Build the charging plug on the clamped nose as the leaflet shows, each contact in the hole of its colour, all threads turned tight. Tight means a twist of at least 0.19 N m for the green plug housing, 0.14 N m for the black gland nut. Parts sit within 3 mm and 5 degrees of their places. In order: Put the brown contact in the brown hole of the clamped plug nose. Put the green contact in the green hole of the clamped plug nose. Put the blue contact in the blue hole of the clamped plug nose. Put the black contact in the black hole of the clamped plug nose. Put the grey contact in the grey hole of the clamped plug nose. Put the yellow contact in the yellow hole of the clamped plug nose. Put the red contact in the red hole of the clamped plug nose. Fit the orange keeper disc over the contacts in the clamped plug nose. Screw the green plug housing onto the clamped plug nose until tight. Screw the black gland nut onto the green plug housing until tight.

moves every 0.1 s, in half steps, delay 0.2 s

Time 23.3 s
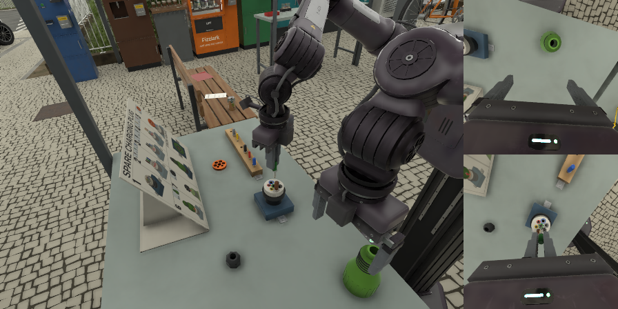C539 R518607371500600500565500576010e556519435 L540599310500600500547500412110e602516269

R500498506
hold
hold
hold
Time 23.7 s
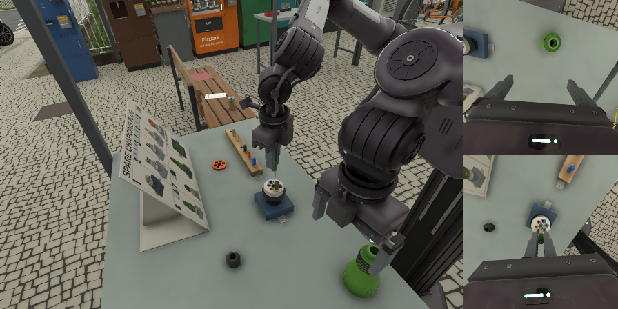C539 R518607372500600500565500576010e556519435 L540599310500600500547500412110e602516269

R503518501
R503534501
R503538501
R501530504
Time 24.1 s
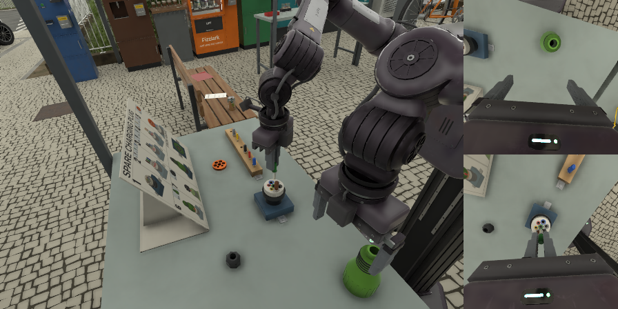C539 R518611372500600500565500576010e555521435 L540599310500600500547500412110e602516269

R501526504
R503526503
R503526503
R503524501
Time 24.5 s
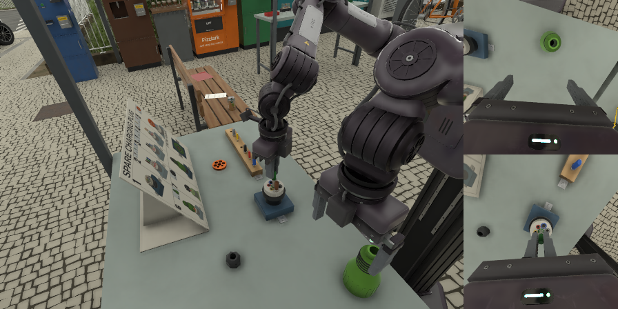C539 R518617372500600500565500576010e553525435 L540599310500600500547500412110e602516269

R501518502
R501512502
hold
hold
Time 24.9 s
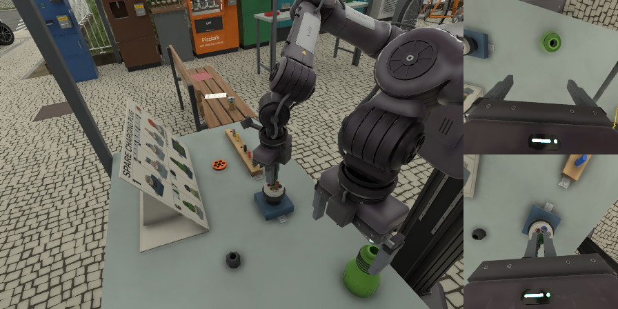C539 R518622372500600500565500576010e552527434 L540599310500600500547500412110e602516269

R503500503500500500511
hold
hold
hold
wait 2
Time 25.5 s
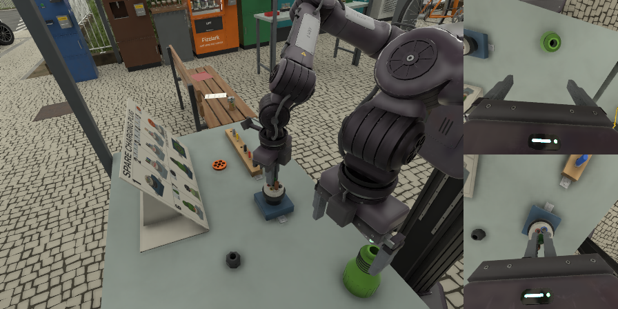C539 R518622372500600500565500576017e551527435 L540599310500600500547500412110e602516269

R501494502
R500468504
R500448515e515472511
R490464551e514478535
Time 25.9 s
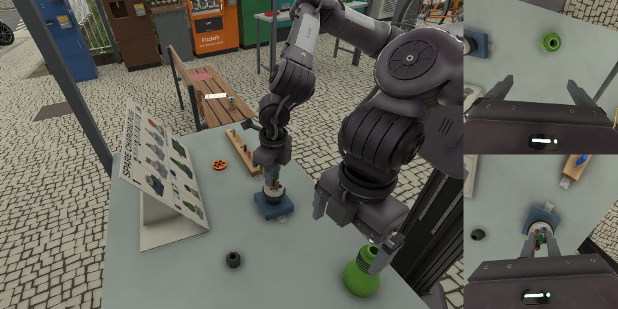C539 R518621372500600501565500576021e552526435 L540599310500600500547500412110e602516269

R479494588e510494558
R473514605e509506565
R471520606e508510564
R472524604e508514559
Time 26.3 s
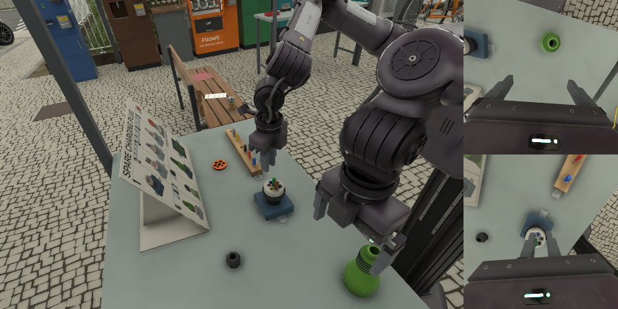C539 R514616385500600500565500576021e555523447 L540599309500600500547500412110e602516269

R474530596500500500500e506526558
R483550576e494542545
R490568551500500500500e486554529
R495564526e483554516
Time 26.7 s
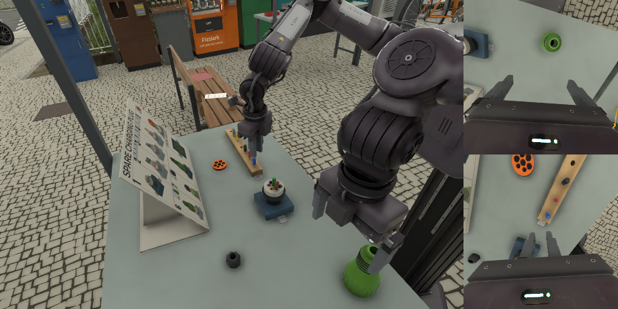C539 R508622406500600500565500576021e556529460 L540599310500600500547500412110e602516269

R498548507
R502524499
hold
hold
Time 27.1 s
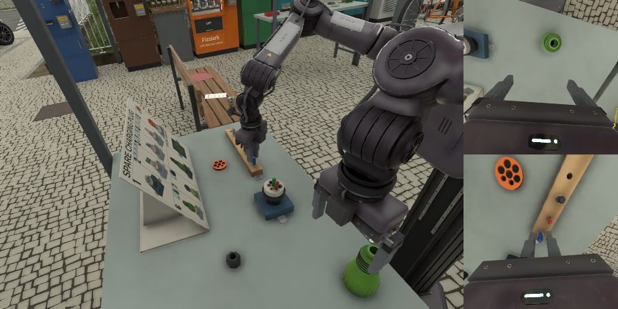C539 R507635411500600500565500576021e554537462 L540599310500600500547500412110e602516269

hold
hold
hold
R502500499
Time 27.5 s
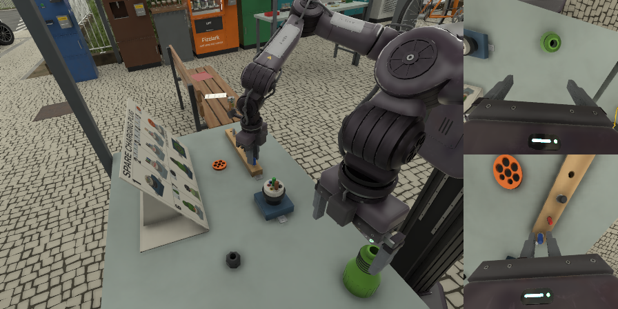C539 R507635411500600500565500576021e554537462 L540599310500600500547500412110e602516269

hold
R502498499
R502498499
hold
hold
R503498501500500500479
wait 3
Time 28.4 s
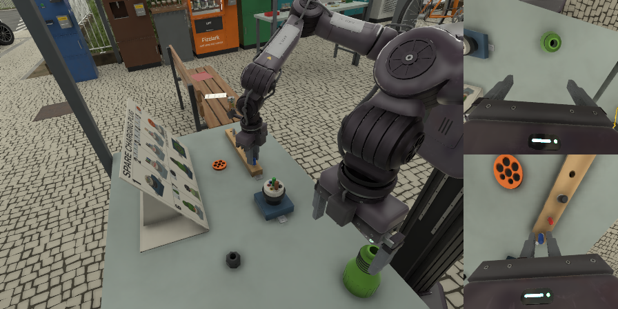C539 R507635411500600500565500576021e554537462 L540599310500600500547500412110e602516269

hold
hold
R503484501
R503456501
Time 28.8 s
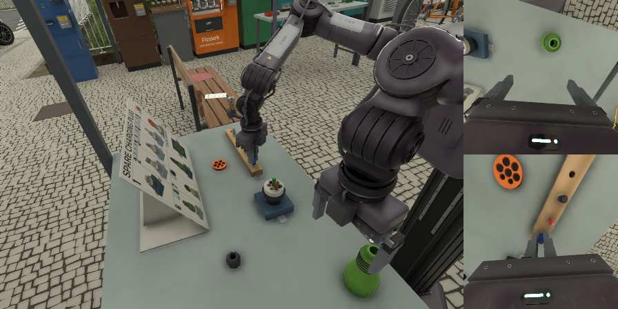C539 R507635411500600500565500576010e554537462 L540599310500600500547500412110e602516269

R504428494
R507408486
R513408467
R519424441e505454453
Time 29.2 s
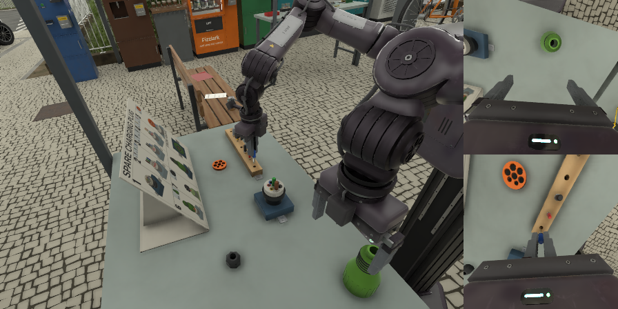C539 R507621410500600500565500576010e557531462 L540599310500600500547500412110e602516269

R524444419e500454435
R528460407e494468431
R529470405e492480432
R528474407e499476427
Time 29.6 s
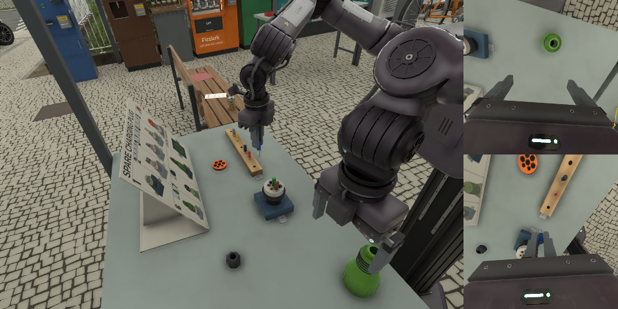C539 R512608393500600500565500576010e557522451 L540599310500600500547500412110e602516269

R524486424e500484435
R518508448e494502457
R511518474
R503510492
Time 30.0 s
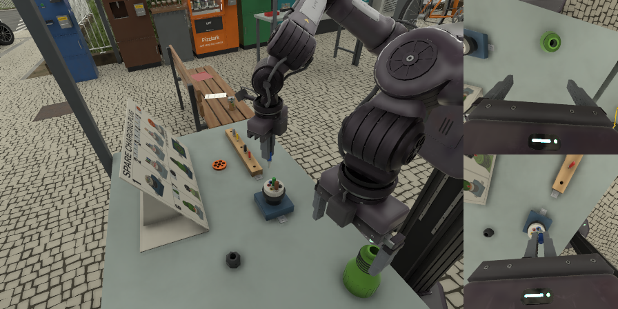C539 R516606376500600500565500576010e557519438 L540599309500600500547500412110e602516269

hold
hold
hold
hold
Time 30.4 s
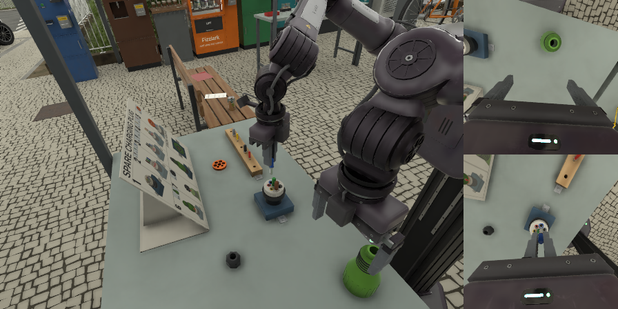C539 R517607375500600500565500576010e556519437 L540599310500600500547500412110e602516269

hold
R502498506
hold
hold
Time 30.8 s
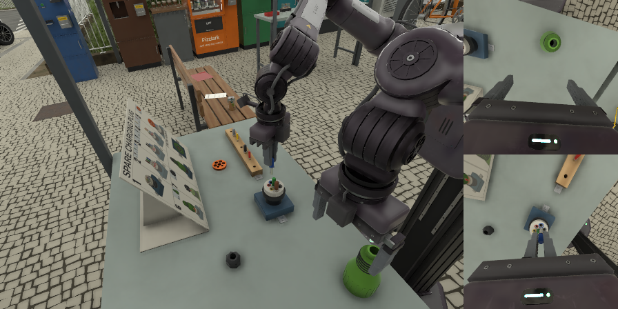C539 R517607375500600500565500576010e556519438 L540599310500600500547500412110e602516269

hold
R503516501
R503534501
R503538501
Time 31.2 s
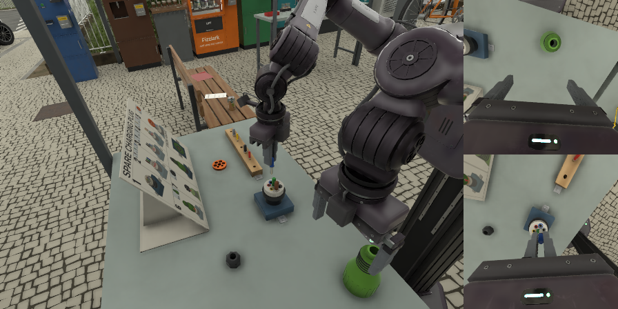C539 R517609375500600500565500576010e556520438 L540599310500600500547500412110e602516269

R501530502
R503526501
R503526503
R503526503
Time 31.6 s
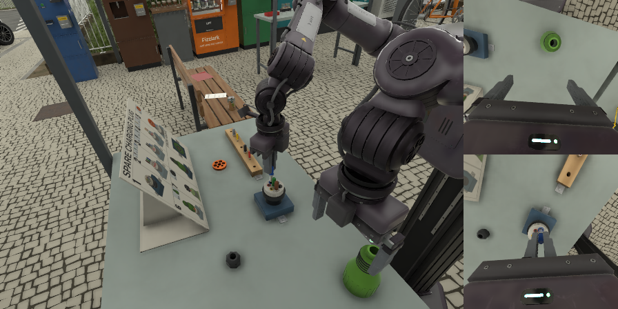C539 R517616375500600500565500576010e554524438 L540599310500600500547500412110e602516269

R503522501
R503518501
R501512502
R501506504
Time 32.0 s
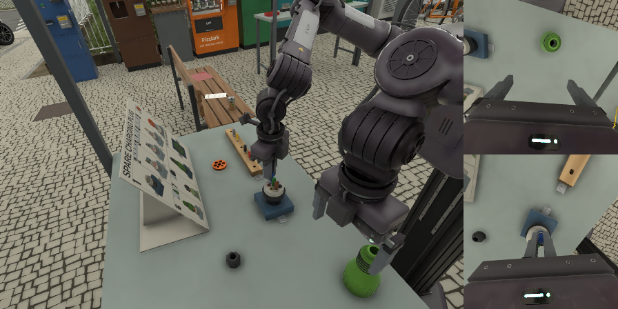C539 R517621375500600500565500576010e552526437 L540599310500600500547500412110e602516269

hold
hold
R503500503500500500511
hold
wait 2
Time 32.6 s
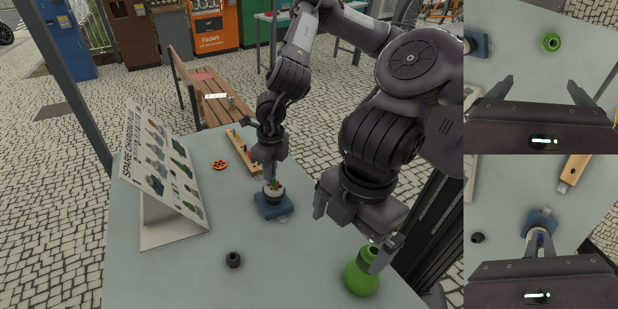C539 R517622375500600500565500576010e552527438 L540599310500600500547500412110e602516269

R501500502
hold
R501484502500498500500
R501458504500494500500
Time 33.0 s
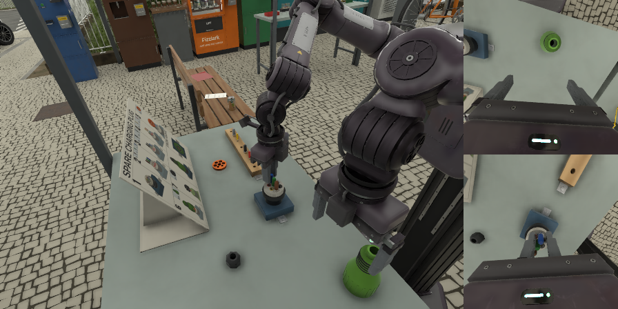C539 R517622375500600500565500576021e552527437 L540599310500600500547500412110e602516269

R497452525500482500500e518470512
R489470560500466500500e520472535
R481492587500454500500e517484549
R476508598498450501500e510502558
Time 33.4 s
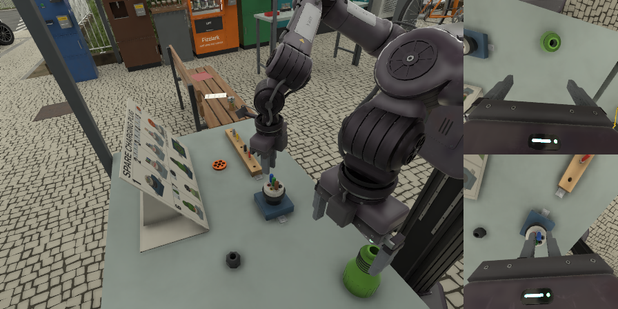C539 R515615381500600500553500585021e555521442 L540599309500600500547500412110e602516269

R476514598498450501500e507514560
R476514598500450500500e506520558
R476514598501450502500e509522555
R476514598501450502500e510524552
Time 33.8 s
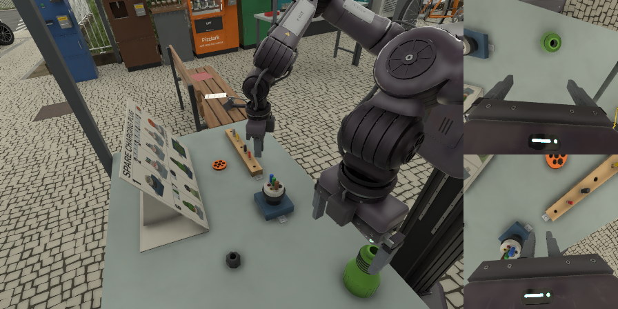C539 R510617402500600499518501598021e558523456 L540599310500600500547500412110e602516269

R478516597500450500500e510524546
R477522595500450500500e505528541
R482536578503452501500e500534532
R489556549501456502500e489546522
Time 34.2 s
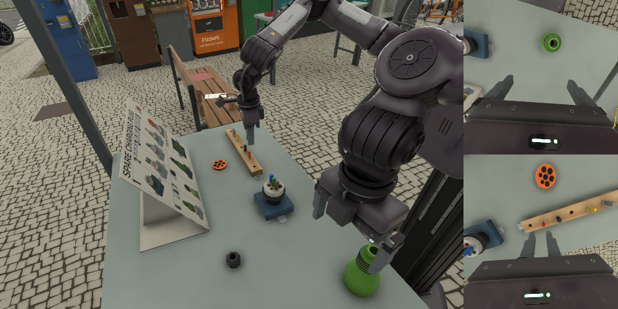C539 R504621424500600499480501598021e561528468 L540599310500600500547500412110e602516269

R495562526500470500500e484552513
R499552509500486500500e484542504
R502532499e489528500
Re493516498
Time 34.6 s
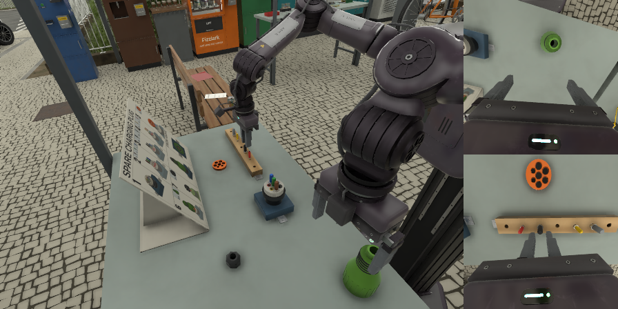C539 R502634431500600500458501591021e559537472 L540599310500600500547500412110e602516269

R504500499
hold
hold
hold
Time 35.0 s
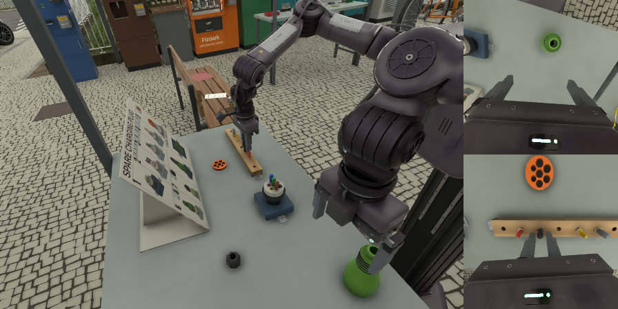C539 R502635431500600500458500591021e559539473 L540599310500600500547500412110e602516269

hold
R501498497
hold
hold
hold
R503498501500500500479
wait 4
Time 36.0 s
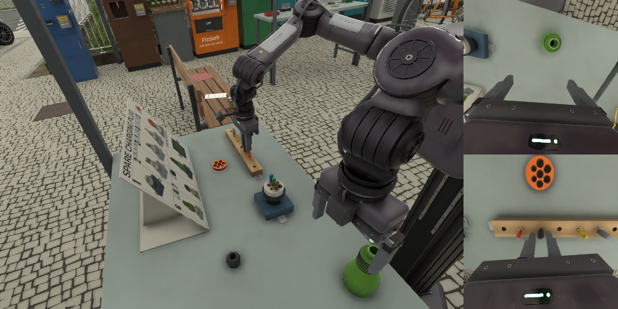C539 R502635430500600500458500591021e559539472 L540599310500600500547500412110e602516269

hold
hold
hold
R502482499
R502454499
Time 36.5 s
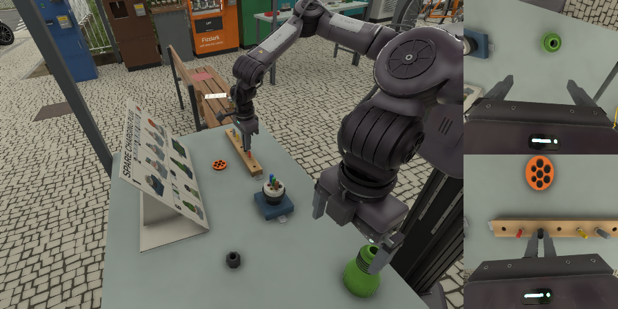C539 R502635430500600500458500591010e559539472 L540599310500600500547500412110e602516269

R506426493
R510406483
R517408461e506456476
R527430433e499450460
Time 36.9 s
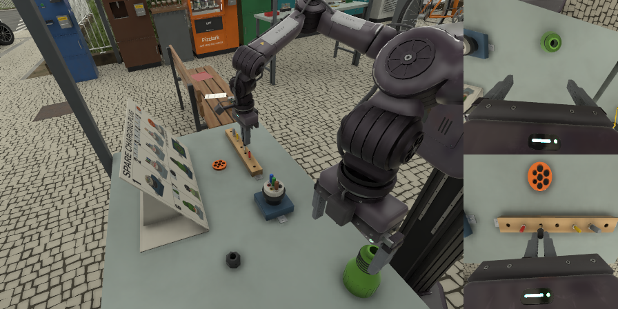C539 R502624429500600499458500591010e561534473 L540599310500600500547500412110e602516269

R534454413e491460450
R538472401e489466444
R539482398500500500500e488470438
R540484400e486478439
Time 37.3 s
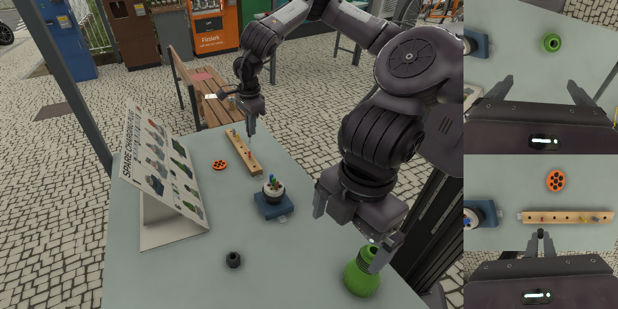C539 R508610414500600500458500591010e561524463 L540599310500600500547500412110e602516269

R540484400
R540482400e488482432
R539484403e496476424
R539484403e496484426
